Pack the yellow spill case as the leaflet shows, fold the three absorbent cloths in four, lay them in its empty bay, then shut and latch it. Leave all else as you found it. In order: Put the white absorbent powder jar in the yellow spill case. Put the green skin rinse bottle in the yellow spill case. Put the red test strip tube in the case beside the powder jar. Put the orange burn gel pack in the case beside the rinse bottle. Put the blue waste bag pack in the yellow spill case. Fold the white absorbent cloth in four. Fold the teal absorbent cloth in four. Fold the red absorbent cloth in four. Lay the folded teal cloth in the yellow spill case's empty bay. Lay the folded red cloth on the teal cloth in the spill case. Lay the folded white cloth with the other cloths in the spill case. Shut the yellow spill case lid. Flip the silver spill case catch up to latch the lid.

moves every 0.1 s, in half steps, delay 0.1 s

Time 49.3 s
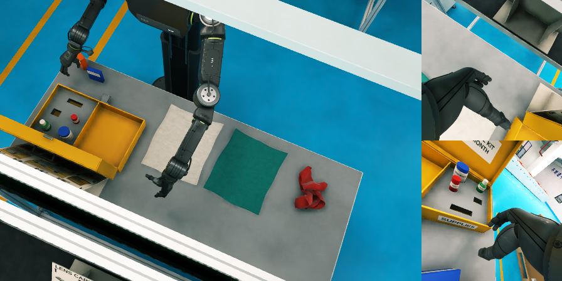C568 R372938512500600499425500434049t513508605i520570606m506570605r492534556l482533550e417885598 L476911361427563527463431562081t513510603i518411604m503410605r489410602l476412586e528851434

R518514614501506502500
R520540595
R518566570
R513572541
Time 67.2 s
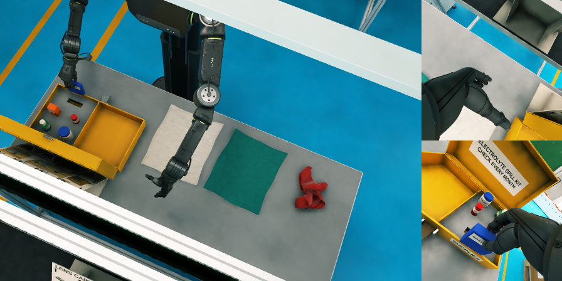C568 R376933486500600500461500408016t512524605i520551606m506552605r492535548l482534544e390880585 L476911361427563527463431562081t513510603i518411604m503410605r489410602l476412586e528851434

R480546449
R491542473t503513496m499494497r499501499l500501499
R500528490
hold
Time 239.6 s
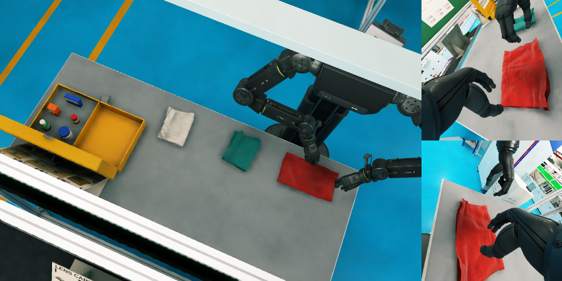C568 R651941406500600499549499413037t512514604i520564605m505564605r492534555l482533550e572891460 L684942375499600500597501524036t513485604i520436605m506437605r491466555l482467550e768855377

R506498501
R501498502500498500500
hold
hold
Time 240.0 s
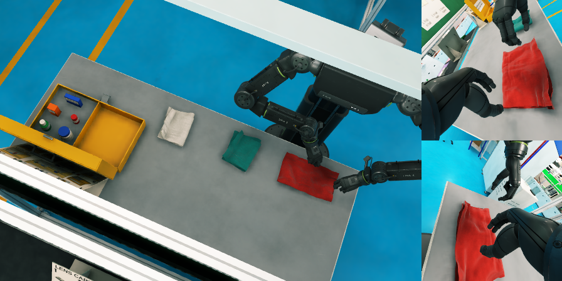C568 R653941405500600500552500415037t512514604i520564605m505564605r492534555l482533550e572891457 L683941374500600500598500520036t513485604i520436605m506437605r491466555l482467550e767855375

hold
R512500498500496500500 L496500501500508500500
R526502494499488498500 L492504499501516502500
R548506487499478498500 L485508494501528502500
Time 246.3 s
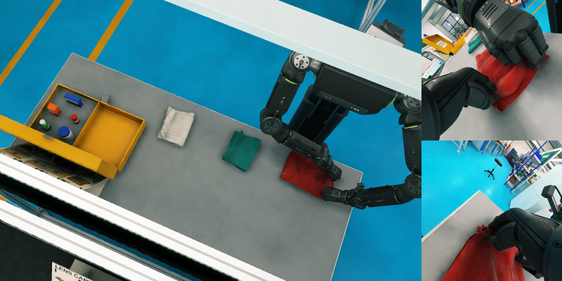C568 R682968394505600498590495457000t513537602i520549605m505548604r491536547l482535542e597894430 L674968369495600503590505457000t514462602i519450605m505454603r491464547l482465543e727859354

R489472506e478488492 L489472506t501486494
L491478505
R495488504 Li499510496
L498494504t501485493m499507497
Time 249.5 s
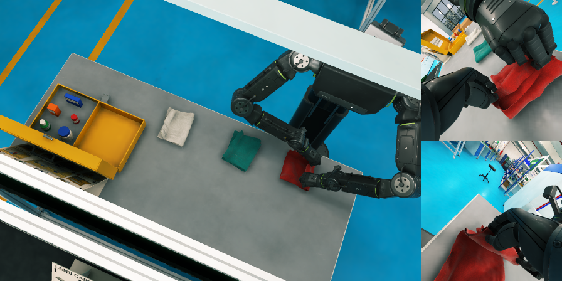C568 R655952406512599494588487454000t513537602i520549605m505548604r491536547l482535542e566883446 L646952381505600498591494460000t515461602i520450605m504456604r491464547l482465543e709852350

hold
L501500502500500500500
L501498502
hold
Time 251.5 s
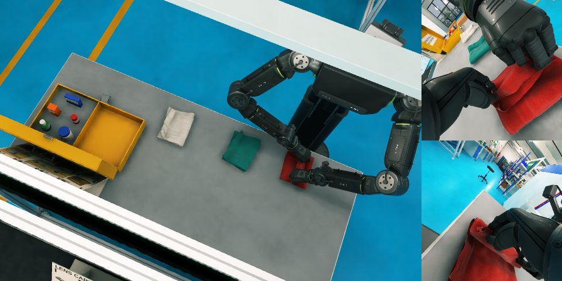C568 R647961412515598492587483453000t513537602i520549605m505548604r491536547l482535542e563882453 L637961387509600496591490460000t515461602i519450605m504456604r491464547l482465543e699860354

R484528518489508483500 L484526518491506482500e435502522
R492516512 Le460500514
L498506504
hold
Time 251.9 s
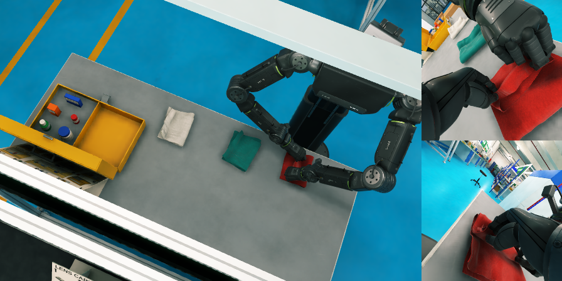C568 R644965415523596486583473451000t513537602i520549605m505548604r491536547l482535542e564884461 L634965390518598491588480458000t515461602i519450605m504456604r491464547l482465543e689861358

hold
hold
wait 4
L504498502
hold
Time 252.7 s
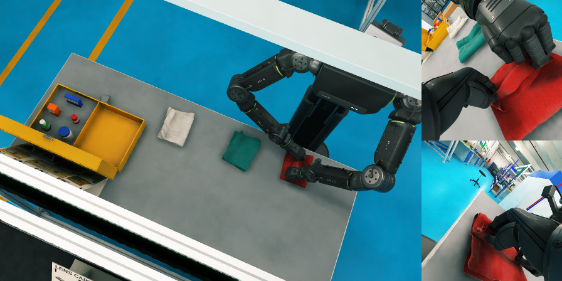C568 R644965415524596486583472451000t513537602i520549605m505548604r491536547l482535542e564884462 L635965390518598491588480458000t515461602i519450605m504456604r491464547l482465543e688861358

hold
hold
R503498500t502512495i499492497m500493497r500500501l500500501 L503498500t500487494i499510496m500505497r500500501e503502500
R501494502t501504499i499496499m500497499 L503496500t499496498i499506498m501501499r500501503l500500502e506502498
R498492501t500488502i500506500m500507500r500499504l501499504 L500492503t498511502i500496500m501491501r501502507l501502506e509504498
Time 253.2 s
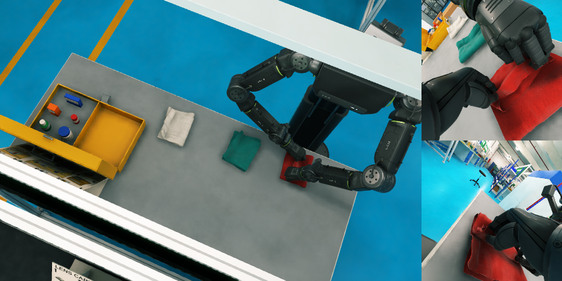C568 R644965415524596486583472451000t513537602i520549605m505548604r491536547l482535543e564884462 L635965390518598491588480458000t515461602i520450605m504456604r491464547l482465543e688861358

R494490505t499490503i500503501m500504501r500498505l501498506 L494490505t498510502i500499500m501494501r500501505e504502499
R488490507t499483502i500509501m500510501 L486490508t498517502i500493500m501488501l500501503e497502503
R480492511t499484501i500511501m500512501 L480492511t499516501i500489500m500488501r500500502l500500501e492506506
R474496513t500483500i500515500m500515500r500500502 L474494513t500517500i500485500m500484500l500500502e488510510
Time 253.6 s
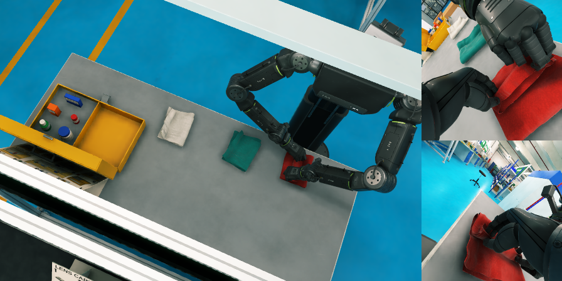C568 R643964415524596486583472451015t513526605i520554605m505554605r492534552l482533548e563883462 L634964390518598491588480458011t513471604i520448605m505448605r491466553l482467548e689862358

R474498513t500488500i500512500m500512500l500500501 L474496513t500514500i500486500m500486500r500500502e488512510
R482498509r500500502l500500501 L482498509m500491500e491510508
Lr500500501e494506505
L498498504500500500500
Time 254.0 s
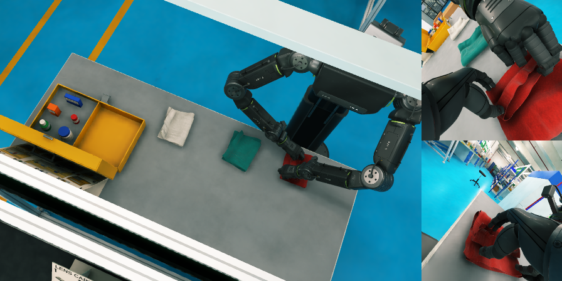C568 R639964417524596486583472451046t512510605i520569606m505569605r492534554l482533550e560881464 L630964392518598491588480458045t513489604i520432605m505431605r492466555l482467550e687863359

Rr500499501
hold
hold
R506494501504500505500 L507494499503500503500
R510486497506498511500 L513488497505500509500e538508490
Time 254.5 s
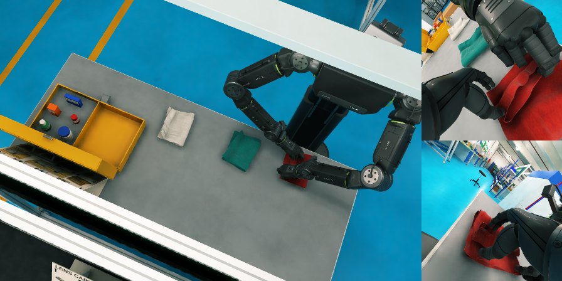C568 R639963417524596486583472451048t512509605i520569606m505570605r492533555l482533550e560881464 L629963392519598491588479458048t513491604i520431605m505430605r492466555l482467550e687863360

R518478493511498520500 L522480492508500517500e569512483
R524474491517496527500 L530476489512500524500e589514482
R528478490519498533500 L534478485514500530500e593510484
R528484490522498536500 L537486485514500533500e586508489
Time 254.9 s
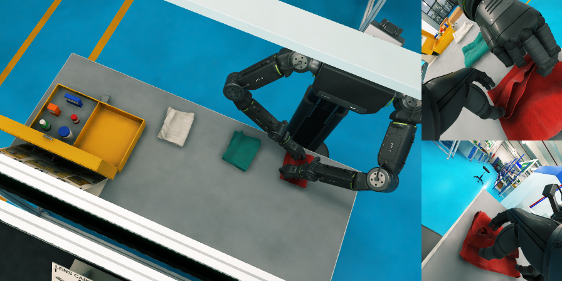C568 R640961416516598491585482451048t512509605i520569606m505570605r492533555l482533550e560880460 L631961392512599495589487457048t513491604i520431605m505430605r492466555l482467550e695865358

R530496489521498539500e532516431 L537498485515500534500
R530504489521500539500e541520426 L536508487516500533500
R521514491517500530500e538520439 L528516490514500527500
R512518496512500521500e530516461 L519520495509500518500
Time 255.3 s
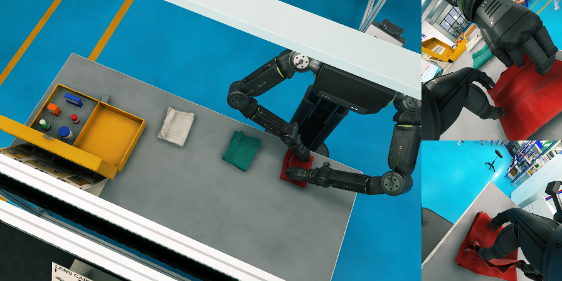C568 R644960415496600502587505451048t512509605i520569606m505570605r492533555l482533550e564882451 L636960389494600503590506457048t513491604i520431605m505430605r492466555l482467550e708866356

R501520502 L506520501
R494518505 L494516505
R482512512 L477512513
R468508518 L461506519
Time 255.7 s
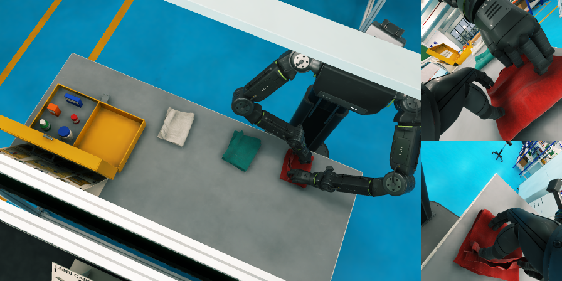C568 R645963414487599508586515451048t512509605i520569606m505570605r492533555l482533550e567884446 L638963389486599507589515457048t513491604i520431605m505430605r492466555l482467550e710868357

R458504524 L448502524
R449502529 L440500528
R444502530 L437500530
R441502532 L437500530
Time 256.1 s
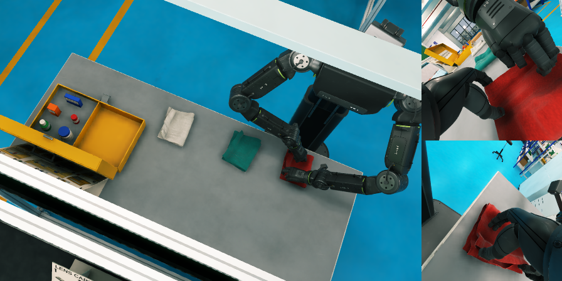C568 R639964417487599508586515451048t512509605i520569606m505570605r492533555l482533550e564882450 L631964391487599507589515457048t513491604i520431605m505430605r492466555l482467550e704871359

R443502531 L440502528
R447502527 L446502526
R464500519 L464500519
L480500511
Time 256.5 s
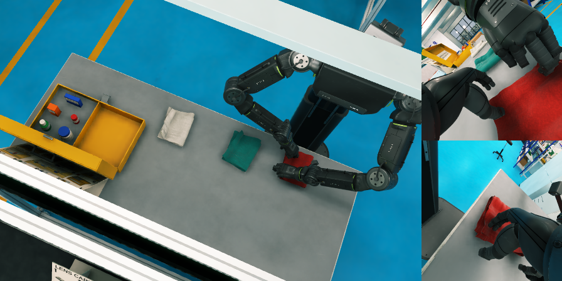C568 R630964422487599508586515451048t512509605i520569606m505570605r492533555l482533550e558878456 L621965396487599507589515457048t513491604i520431605m505430605r492466555l482467550e696873362

hold
hold
hold
R501490502m500499500 L500488503
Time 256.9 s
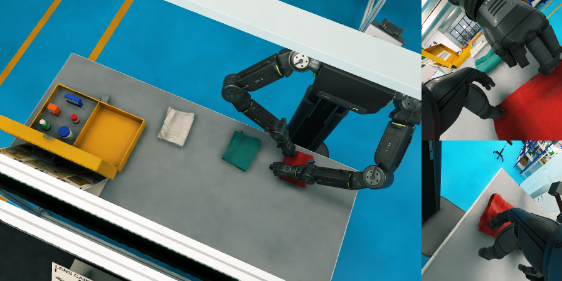C568 R627965423487599508586515451048t512509605i520569606m505570605r492533555l482533550e557876457 L618965397487599507589515457048t513491604i520431605m505430605r492466555l482467550e694873364

R500478503t500501500i500499500 L498476504t500499500i500501500m500501500
R494460505t500505500i500498500m500497500 L500460503
R485448507t500501500i500499500m500498500 L506448501t500498500i500502500m500502500
R468442508497498497500t500504500i500498500m500497500 L528442493497498497500t500495500
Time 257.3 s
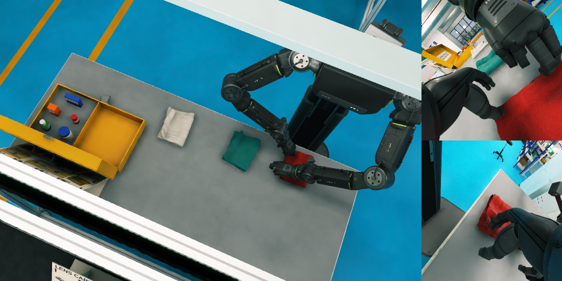C568 R627962423487599508586515451046t512510605i520569606m505569605r492533555l482533550e556875458 L618962397487599507589515457047t513490604i520431605m505431605r492466555l482467550e695872363

R448444509497498493500t501509499i500495499m500495499r500501498l500500498 L554442487497496493500t500498500i500502500m500502500
R427452508494496489500t500501500i500499500m500499500r500501500l501500500e449414526 L586450479494494489500t500496500i500502500m500502500
R411460505493494485500t500507499i500496499m500496499r500500499l500500499e451404522 L608458477494494487500t500490499i500506500m500505499r500500498l500500498
R402472500493494485500t500497500i501500500m500501500r500500501l500500501e458404506 L615472479494496487500t500499500i500501500m500501500r500501500l501500500
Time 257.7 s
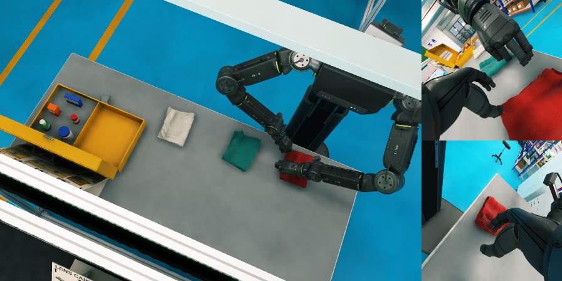C568 R620953424490599506587512452036t513517604i520565605m505564605r492534554l482533549e550866462 L624953395489599505590512459041t513487604i520433605m505433605r492466555l482467550e704869358

R404482493494496487500t500499500i500499500e467410485 L608482487494498487500t500493499i500504499m500504499r500500499l500500499
R420490487495498491500m500500501e478428469 L586492495t500504500i500499500m500501500r500500501l500500501
R439496485496498495500e487446459 L562496504498500494500i500500501r500500501
R456498487497498497500m500499500e492454452 L545498508499500496500i500499501m500499501
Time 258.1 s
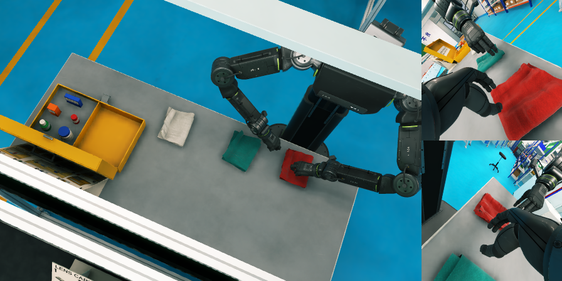C568 R605950424497600502589503455037t513515604i520565605m505565605r492534555l482533550e544852461 L641950393496600501592504460032t513481604i520437605m505437604r492466554l482467549e719865356

R463498486e500462449 L536498510499500496500
R479502481499500498500e499496493 L533500509
R476502480499500498500e504536566 L533500509
R462500487499498498500i500499500e505544601 L536500510499500498500m500501500
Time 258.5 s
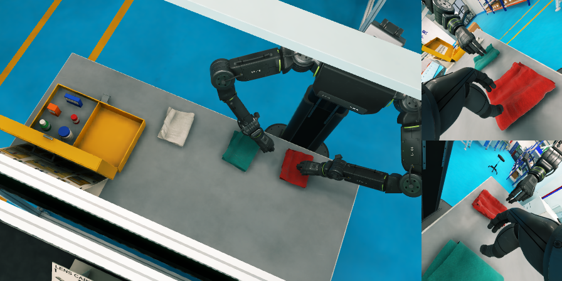C568 R599950421499600501590501456037t513515604i520565605m505564605r492534555l482533550e543846455 L647950393498600501592502460037t513485604i520436606m505436605r492466556l482467550e724865356

R445496493e505530589 L537498514497500497500
R449494495499496498500 L534498514
L523500510
hold
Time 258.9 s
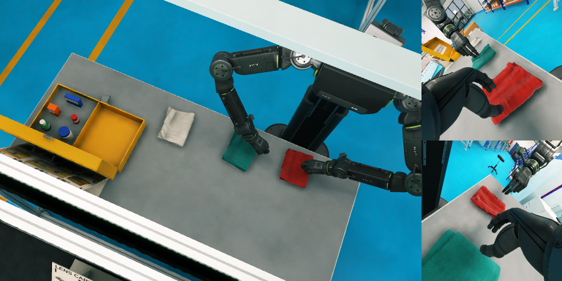C568 R593950419500600501590500456036t513515604i520564605m505564605r492534555l482533550e543851468 L653950395499600500592501460037t513485604i520436606m505436605r492466556l482467550e729865357

R497498497
hold
hold
hold
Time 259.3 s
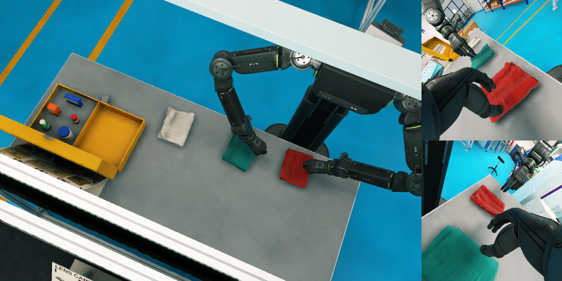C568 R591950418500600501590500457036t513515604i520564605m505564605r492534555l482533550e543852469 L654950395500600500592500460037t513485604i520436606m505436605r492466556l482467550e730865358

R500508500498502501500 L503508500501498502500t500499501i500501500
R497520497498506501500t500501500 L504520502504494505500t500500501i500502500
R495540494500510503500t500506500i500497500m500498500r500500499 L507542502505490509500t500495499i500504499m500503499r500500499l500500499
R494560492503512503500t500501500i500499500m500500501r500499500 L510560502504488512500t500499500i500501500m500501500r499500500l501500500
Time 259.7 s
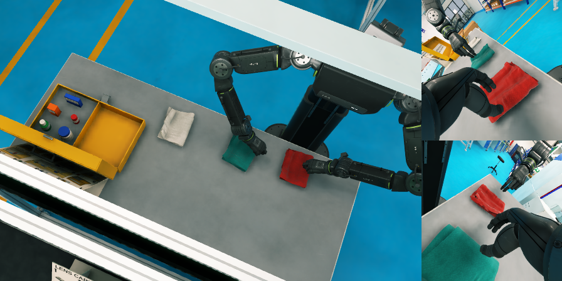C568 R590951418500600500590500456036t513515604i520564605m505564605r492534555l482533550e544852469 L654951395499600500592501461036t513485605i520437606m505436605r492466556l482467550e731866358

R498574494503510503500m500499500r500500501 L508574501503490510500r499500500
R499578496r500500501 L507578502r500500501
R500566500 L504566502
R500550500498502501500 L501550502
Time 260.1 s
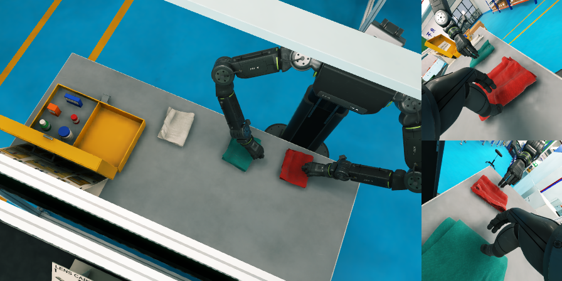C568 R590961417499600501587502451034t513517605i520562605m505563605r492534556l482533550e546859466 L655961396494600503594507466034t513484605i520438606m505438605r491466555l482467550e733873364

R501534502 L501534502
R501526502 L501526502
R501518502 L501518502
R501514502 L501514502
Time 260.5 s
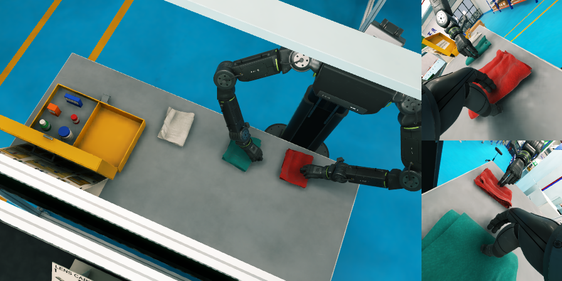C568 R589968417499600501587502451034t513516604i520563605m505563605r492534556l482533550e549865465 L655968396494600503594507467034t512484605i520438606m505438605r492466556l482467550e731877366

hold
R501506502
hold
Rt500499500 L501506502
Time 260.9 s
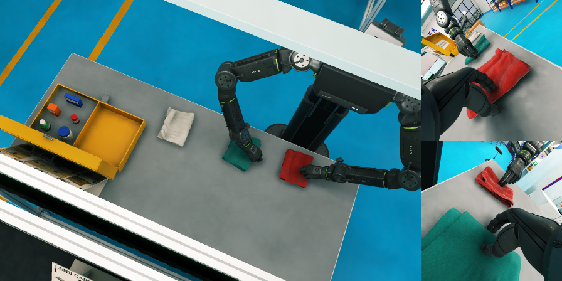C568 R589970417498600501587502451034t513517604i520563605m505563605r492534556l482533550e549866465 L655969396494600503594507466034t512484605i520438606m505438605r492466556l482467550e731878366

Li500500499
hold
Rt500501501i500497500m500497500 Lt501497500i500503500m500503500
Rt500501500i500498500m500499500 Lt501496500i500502500m500502500r500500499
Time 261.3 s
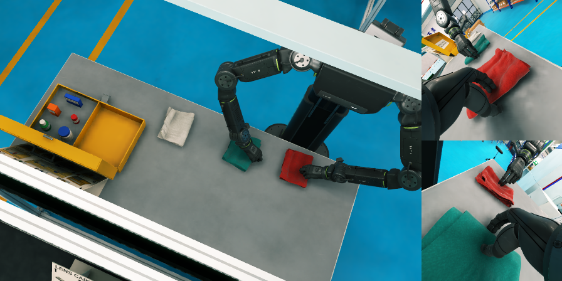C568 R589970417498600501587502451033t513517604i520563605m505563605r492534556l482533550e549866465 L655969396494600502594507466034t512484605i520438605m505438605r492466556l482467550e730878366

Rt500509499i500495499m500496499r500500498l501500499 Lt501489498i500505499m500505498r500500498l500500499
Rt501518496i499492498m500492497l501500498 Lt502480495i499509498m500508497r500500497l500500498
Rt500499500i500499500m500498500r499500500l500500501 Lt502476494i499510498m500510497
Rt500503500i500499500m500499500r500500501l500500501 Li499509498r500500498l501500498
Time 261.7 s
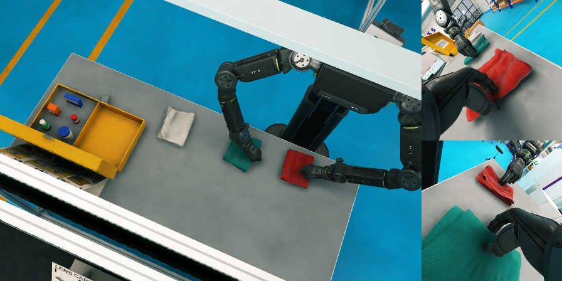C568 R589970417498600501587503451018t513525603i519556604m505556603r492534554l482533549e549866465 L655970396494600503594507466015t513472602i519444604m505444603r492466554l482467549e730878366

Rt501507499i500496500m500496500r500501499l500500499 Lt500493499m500504500r500500498l501500498
Rt501511497i499493498m500493498r500500497 Lt500499501i500504500m500501501r500500498
Rt501508498i500494499m500495499 Lt500502501i500503500m500500501r500500498l500500498
Rt500504500i500497500r500500498l501500498 L503502500t500502501m500500501r500500498l500500498
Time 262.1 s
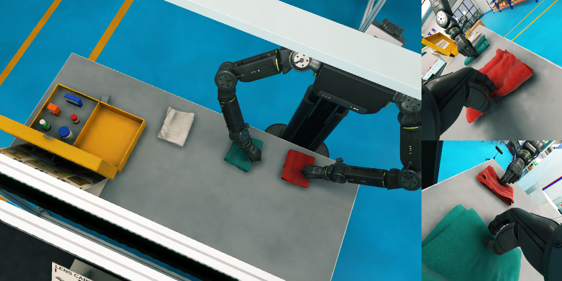C568 R589970417498600501587502451012t513529602i519553604m505554604r492534553l482533548e549866465 L655970396493600503594507467008t514468602i519447604m505448603r492466552l483467547e730878367

Rt500503500i500498500r500500498 Li500502500
Rt501510497i499494498m499494498r500500498l501500498 Lt499502501i500501501m500499501r500499500l501500500
Rt501511496i499493498m499493498r500500498l500500498 Lt499504501i500499501m500497501r500500502l500500503
Rt502514495i499492498m500492497r500500498 Lt499499502i501502501m500502502r500500505l500500505
Rr500500498l500500498 Lt500498501i501504500
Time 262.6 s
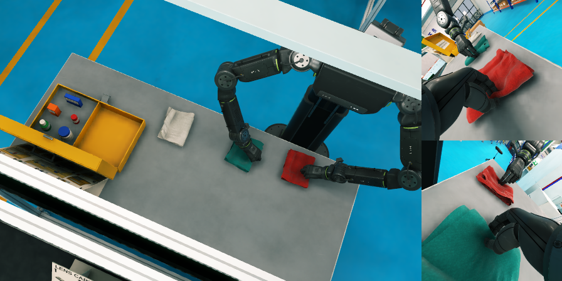C568 R589970417498600501587502451008t513531602i519551604m505553604r492534551l483533546e550866465 L655970396493600503594507467011t513471604i519447605m505448604r492466551l483467546e731878367

Rt501511496i499493498m500494498r500501498l500501498 Lt500497500m500503501
Rt501512496m499494498 Lt500494500i500505500m500505500
Rr500501499 Li500505500m500505500
Rt501513495i499492497m500493497r500501499l500501499 Lt500493499i500505500m500505500
